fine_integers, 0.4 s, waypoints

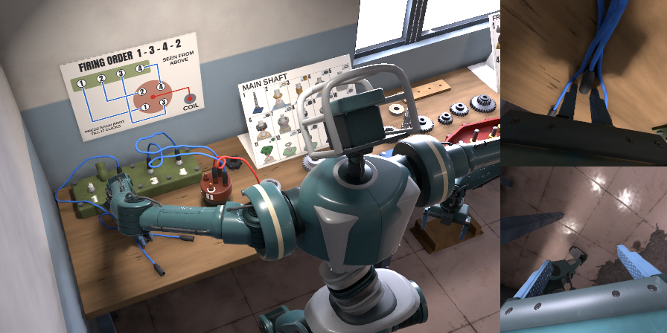R 137 -431 695, 0 0 -100, -70 -71 0, 110. L 418 470 772, -28 -15 -95, 52 -85 -2, 23. Base. Camera -785 543 2211, 67 -24 -70, -37 -93 -3
13740,-43059,69511,29080,-11880,-29,11000,41828,47010,77210,29202,8284,-4785,2253,0,0,0

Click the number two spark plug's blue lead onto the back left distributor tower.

13719,-43062,69509,29079,-11881,-28,11000,42481,47333,76444,29189,8276,-4787,2253,1,-1,0
